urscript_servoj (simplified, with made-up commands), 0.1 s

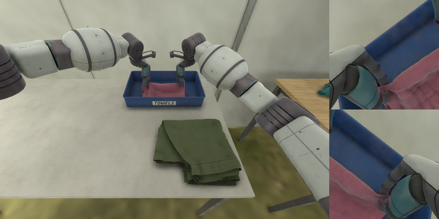R joints 95 23 -55 73 49 -85 32, 909 -98 75, -24 -1 -97, 96 11 -24, 1, tips 24 50 151, 30 72 155, 6 72 154. L joints 120 31 -99 75 78 -62 44, 906 112 75, -24 -1 -97, -97 10 24, 4, tips 23 -47 152, 30 -70 153, 6 -72 153. Torso joints 393. Base. Head 0 46. Camera 230 0 545, 70 0 -72, 0 -100 0
right: servoj([1.6635, 0.4089, -0.9531, 1.2813, 0.8474, -1.4833, 0.5548])
right: rq_move(252)
right: set_thumb([0.024, 0.050, 0.151])
right: set_index([0.030, 0.072, 0.155])
right: set_middle([0.006, 0.072, 0.154])
left: servoj([2.0955, 0.5328, -1.7291, 1.3012, 1.3588, -1.0848, 0.7597])
left: rq_move(247)
left: set_thumb([0.023, -0.047, 0.152])
left: set_index([0.030, -0.070, 0.153])
left: set_middle([0.006, -0.072, 0.153])
set_torso([0.393])
set_base([0.000, 0.000, 0.0000])
set_head([0.0002, 0.8006])

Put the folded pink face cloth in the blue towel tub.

right: servoj([1.6809, 0.3681, -0.9555, 1.1770, 0.8661, -1.4785, 0.5080])
right: rq_move(255)
right: set_thumb([0.024, 0.068, 0.144])
right: set_index([0.029, 0.057, 0.149])
right: set_middle([0.007, 0.064, 0.151])
left: servoj([2.0729, 0.4893, -1.7155, 1.1992, 1.4088, -1.1034, 0.6850])
left: rq_move(255)
left: set_thumb([0.024, -0.066, 0.145])
left: set_index([0.030, -0.059, 0.149])
left: set_middle([0.006, -0.066, 0.151])
set_base([0.000, 0.000, 0.0001])
set_head([0.0019, 0.8006])
